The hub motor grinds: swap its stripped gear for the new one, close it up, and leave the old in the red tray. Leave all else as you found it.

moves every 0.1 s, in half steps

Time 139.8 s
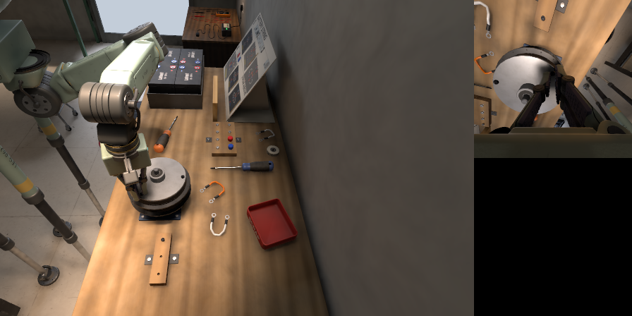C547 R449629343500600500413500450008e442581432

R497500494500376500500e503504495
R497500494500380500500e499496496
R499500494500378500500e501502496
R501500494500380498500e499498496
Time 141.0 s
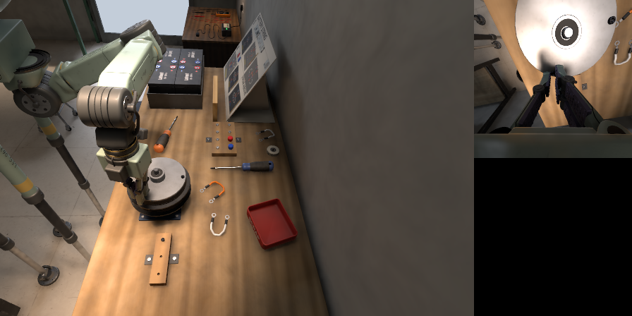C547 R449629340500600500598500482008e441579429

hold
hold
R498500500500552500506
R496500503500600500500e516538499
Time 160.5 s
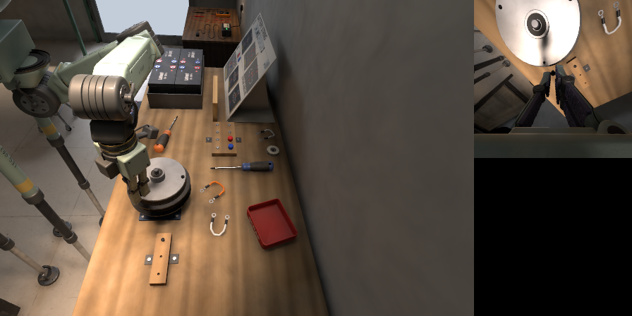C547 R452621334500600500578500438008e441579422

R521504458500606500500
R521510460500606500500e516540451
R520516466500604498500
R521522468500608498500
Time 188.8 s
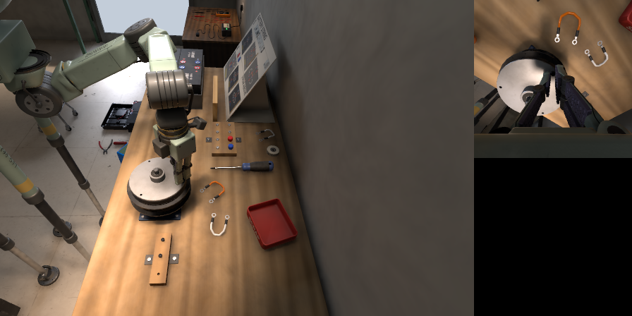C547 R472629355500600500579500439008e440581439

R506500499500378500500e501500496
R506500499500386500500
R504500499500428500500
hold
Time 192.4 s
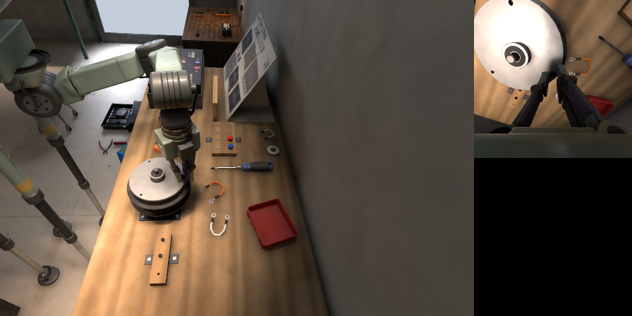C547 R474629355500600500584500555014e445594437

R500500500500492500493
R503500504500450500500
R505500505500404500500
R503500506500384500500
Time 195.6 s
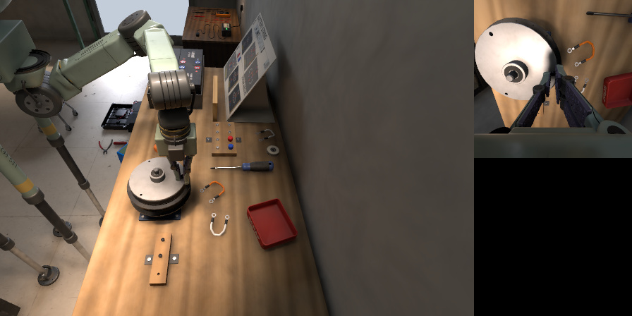C547 R473629355500600500599500511008e438577438

R498500500500550500500
R494502501500594500500
R494502501500618500500
R494500503500620500500
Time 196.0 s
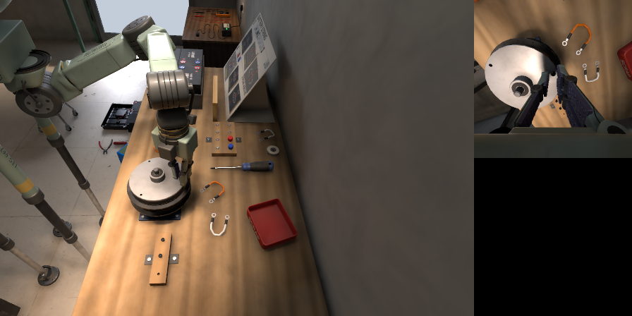C547 R472629355500600500589500455014e440581439

R495500505500620500500
R497500507502620500500
R499500504502622500500e514534500
R499500504500624500500
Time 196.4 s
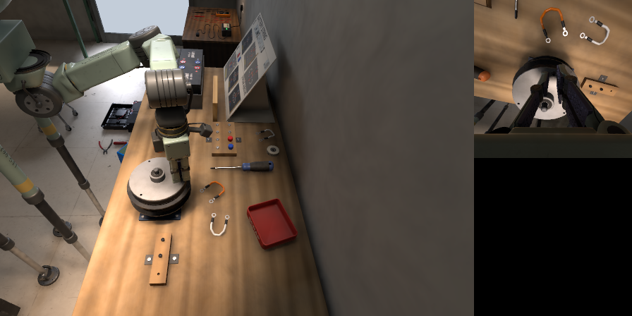C547 R471628356500600500521500402014e442587440

R501502506500620500500
R501500508502618500500e501506504
R503500506502620500500e498498502
R505500505500622500500e500502502
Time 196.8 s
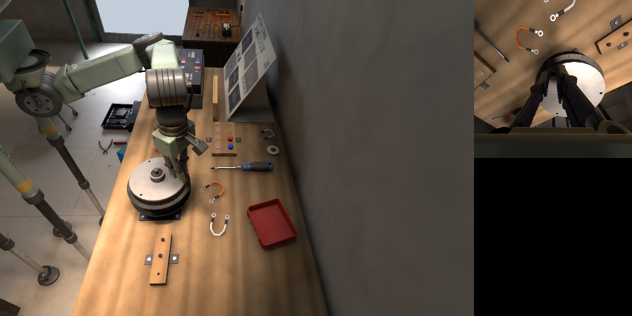C547 R472629358501600500437501422014e443590440

R505500503500622502500e498496502
R504500501500620502500
R506500501500620500500e502502498
R508502499500622500500e498496498
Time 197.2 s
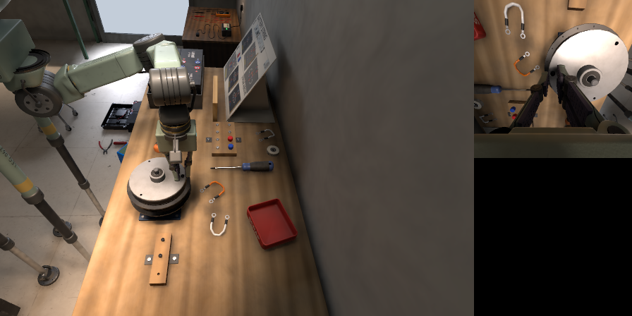C547 R473629358500600500400500500014e444591440

R506500499500622500500e501502496
R504498497500622500500e501500496
R505500495500622500500e499496496
R505500495500620500500
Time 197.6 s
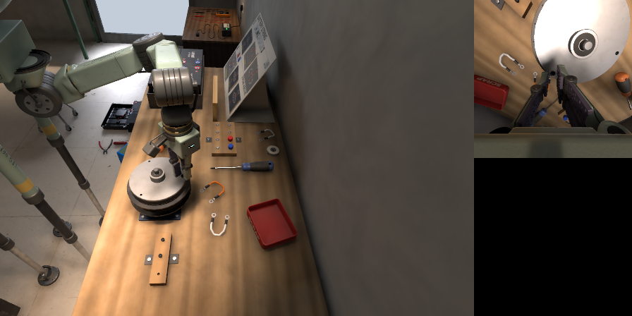C547 R474629358500600500438500578014e443590439

R503500493500620500500e501498494
R501500494500622500500e499494496
R499500494500620500500
R497500494500620500500e501496494
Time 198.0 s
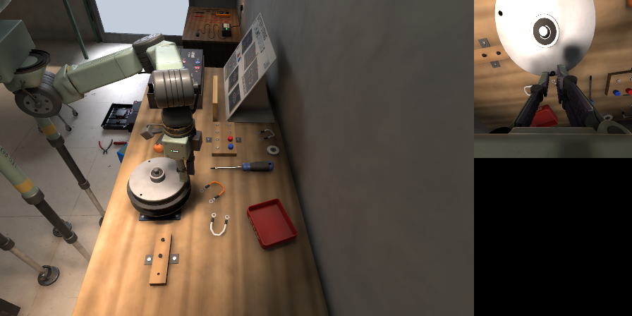C547 R474628356500600500522500597014e444591438

R497500494500620500500
R495498495500614500500e503504493
R497502496500572500500
R500502500500526500500
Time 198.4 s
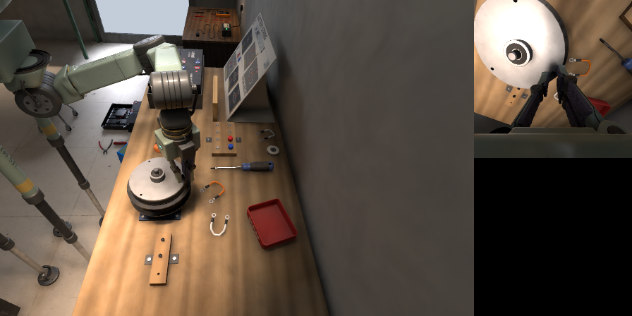C547 R474629355500600500582500557014e444592437

hold
hold
R502498502500450498493
R505498503500400498500
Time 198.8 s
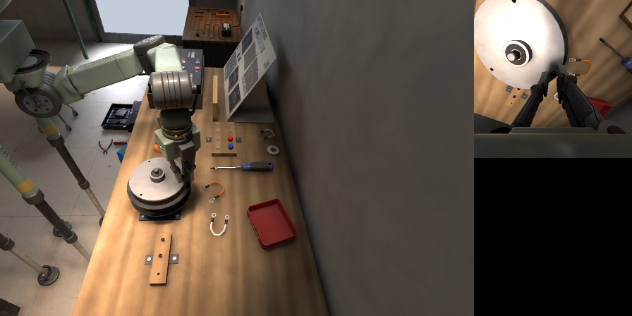C547 R474629355500600500575500566013e444591438

R503500506500382500500
R503500506500382500500
R501500506500380500500
R499500506500378500497
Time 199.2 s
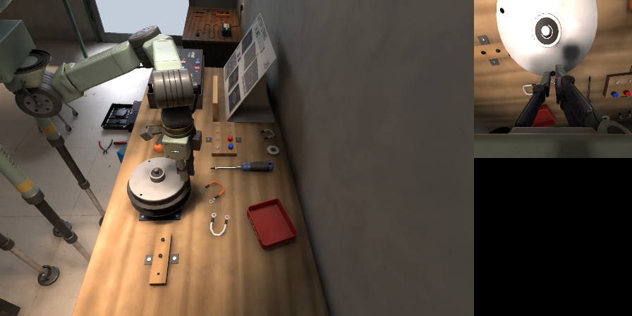C547 R474628357501600500497500600008e442585439

R499500506500380500500
R497500507500380500500e491482506
R497500505500380500500e495492507
R494500503500380500500e499500506
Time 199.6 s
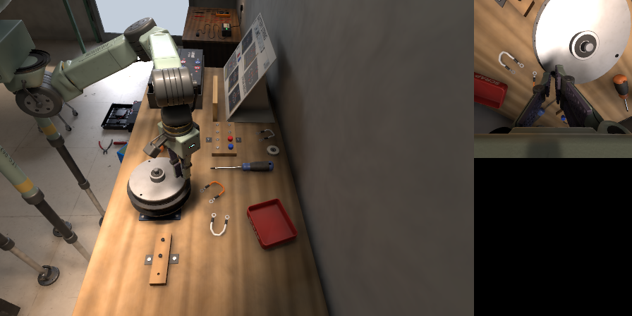C547 R474628358500600500420500560008e440582440

R494502503500378500500e499500504
R494502501500376500500e496496503
R494502499500380500500e500502502
R494502499500380500500e500502502
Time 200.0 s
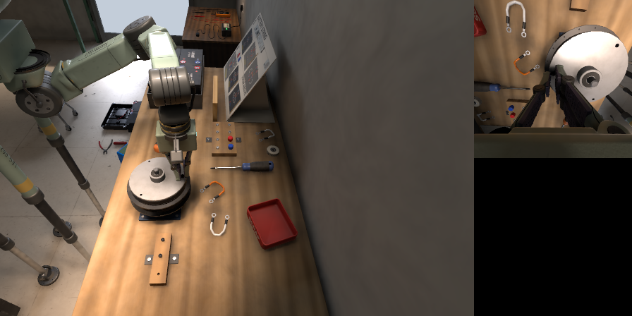C547 R472628358500600500403500475008e440581441

R495502497500380500500e502504500
R495502497500380500500e502502498
R497502494500378500500e503504495
R499502494500380500500
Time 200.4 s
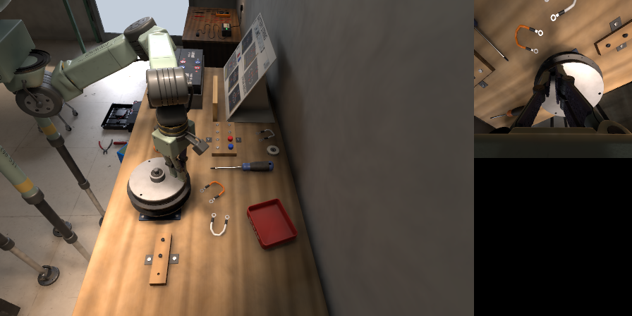C547 R471628357500600500458500409008e440582441

R499502494500376500500e503502493
R501502494500380500500
R503502493500380500500e503506495
R503502495500378498500e503504495
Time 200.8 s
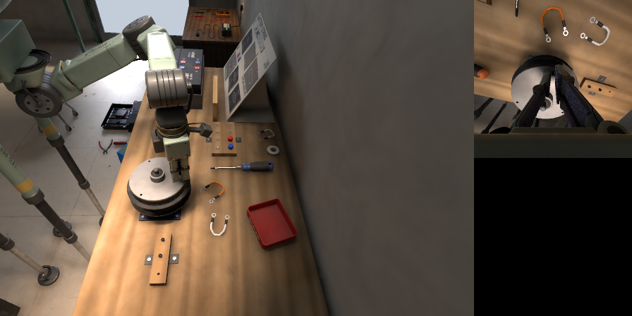C547 R471628356500600500545500411008e440581439

R505502495500378500500e505508495
R506502497500378500500e503502493
R506502497500378500500
R506502499500388500500
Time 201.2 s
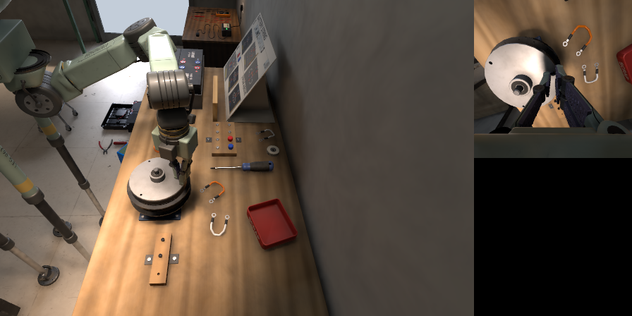C547 R472628355500600500598500479008e440580438

R504500499500428500500
R502498500
hold
R500498500
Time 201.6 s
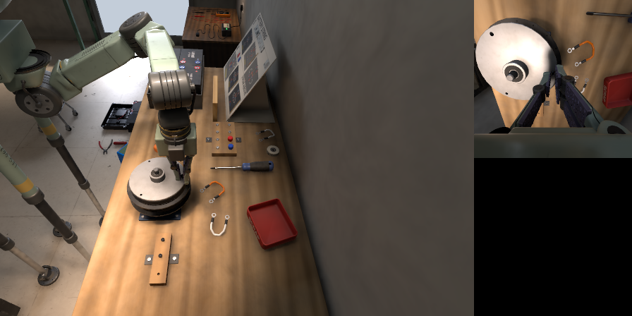C547 R473628355500600500599500511008e439577438

hold
hold
R500490500
R499480496500508500500
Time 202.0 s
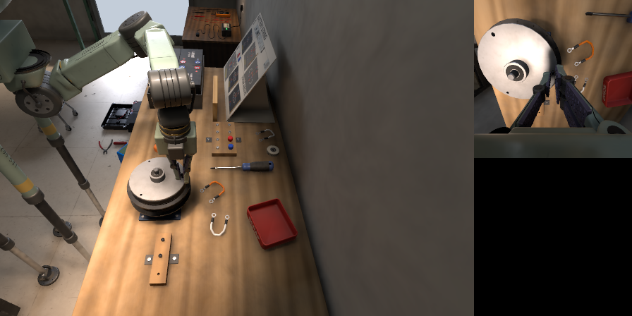C547 R473627355500600500599500510008e438577438

R493468471500546500500
R488462441500588500500
R485474426500610500500
R485492426500616500500e522530431
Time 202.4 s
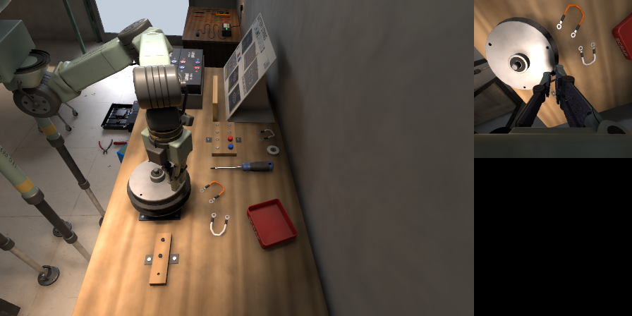C547 R470621343500600500585500448008e441578428

R485504427500618500500
R488510435500614500500
R489512437500616500500
R489516441500616500500
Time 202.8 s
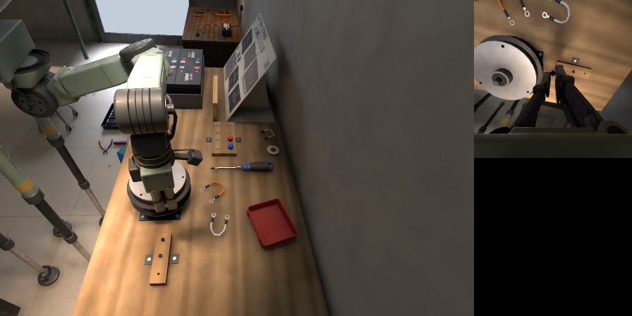C547 R467623329500600501516501401008e444585414

R492522443500618500500
R494526444498616498500
R494534442498618500500
R494540442500614500500
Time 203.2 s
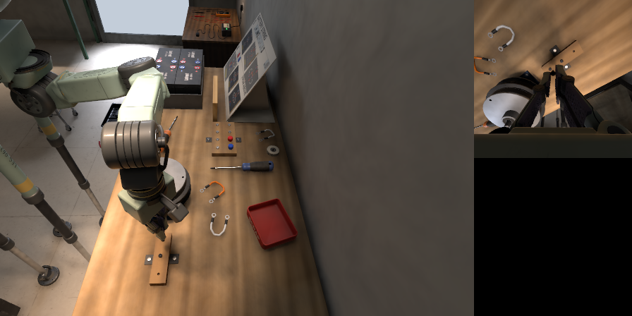C547 R466629316500600501436500423008e444591402

R495544438500614500500
R497550436498614500500
R500550453498586498500
R499550474500558498500
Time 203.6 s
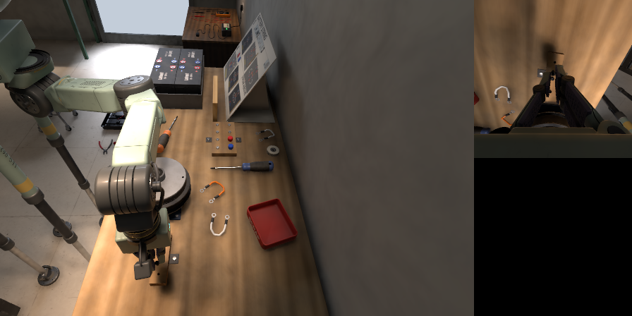C547 R465640305500600500401500484008e443597391

R500538490500530500500
R499524496498510500500
hold
hold
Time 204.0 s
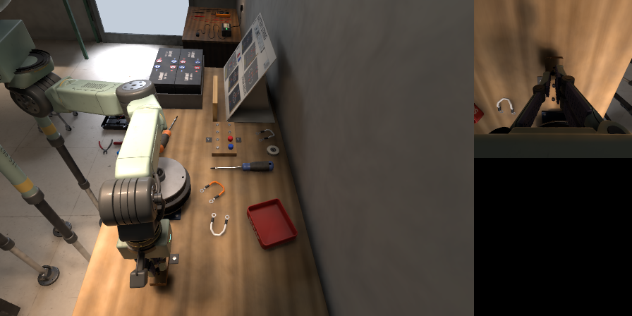C547 R465644304500600500400500493008e444600390

R500500500
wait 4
R500502500
R498506500
R498510498
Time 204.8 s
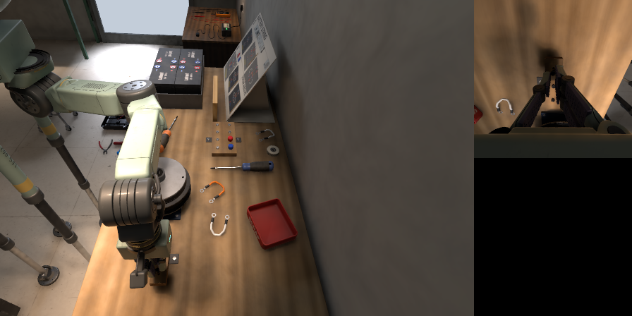C547 R465645304500600500400500493008e444600390

R498510498
R498510500
R500510500
R502510500
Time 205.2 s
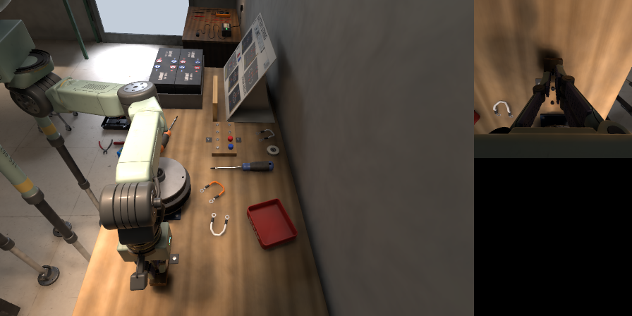C547 R465647304500600500400500493008e444602391

R500510500
R500510500
R500512500
R500510500
